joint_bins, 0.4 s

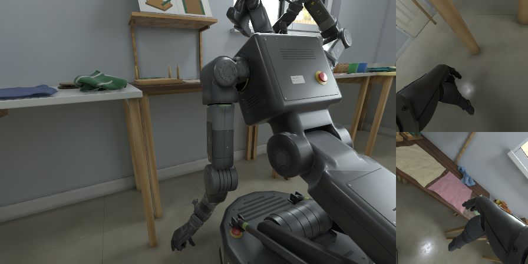R joints 168 63 -67 119 -69 115 -118, 400 -262 954, 0 0 -100, 100 0 0, 96, tips 15 -12 123, 21 106 124, 4 106 125, -13 107 122, -28 104 102. L joints 16 6 -8 50 -50 -46 128, 277 344 49, -1 0 -100, -19 -98 1, 57, tips 15 4 124, 15 -93 126, 6 -43 74, -10 -40 66, -22 -39 59. Torso joints 6. Base. Camera -374 532 848, 87 -38 -32, -41 -91 -3

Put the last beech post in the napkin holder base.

128 128 128 128 128 128 128 255 128 128 128 128 128 128 128 128 128 128 128 128 128 128 128 117 134 126 130 123 141 133 106 128 127 128 129 140 115 128 128 128 128 128 128 128 128 128 128 128 128 128
